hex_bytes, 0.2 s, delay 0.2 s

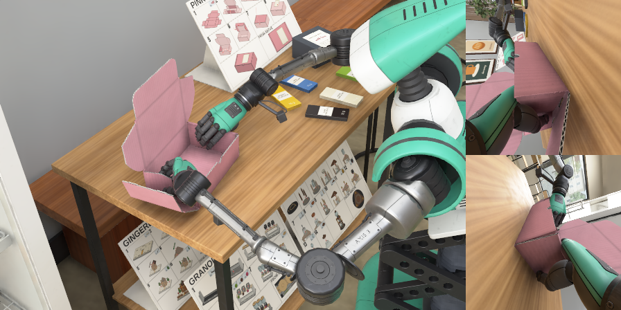R -125 1020 1350, -61 79 4, -43 -30 -85, 6, tips 15 36 123, 21 55 124, 4 58 125, -13 61 123, -26 66 110. L -220 1016 1168, -69 65 34, -42 3 -91, 0, tips 12 -39 124, 21 -53 125, 5 -52 125, -12 -51 122, -28 -52 109. Base. Camera 1040, -4 62 79, 100 6 0

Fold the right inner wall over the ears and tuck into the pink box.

80D7FB80E800800800FFF7FA7F47FF800800800800800800804811810800812808800800800800800800FFF8147F77FE800800800800800800800800800800800800800800800
